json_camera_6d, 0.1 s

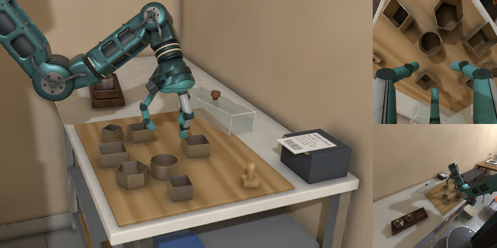R -33 2 1071, -2 91 41, -55 -35 76, 75, tips 0 -46 152, 40 23 152, -40 23 152. Camera 541, 2 -91 -40
{"arm": {"position": [-0.033, 0.002, 1.071], "rotation": [-0.835, 0.211, -0.509, -0.550, -0.354, 0.756], "gripper": 0.075, "thumb": [0.000, -0.046, 0.152], "index": [0.040, 0.023, 0.152], "middle": [-0.040, 0.023, 0.152]}}

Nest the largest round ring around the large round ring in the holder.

{"arm": {"position": [-0.043, 0.033, 1.035], "rotation": [-0.895, 0.159, -0.416, -0.445, -0.373, 0.814], "gripper": 0.075, "thumb": [0.000, -0.045, 0.152], "index": [0.040, 0.023, 0.152], "middle": [-0.040, 0.023, 0.152]}}
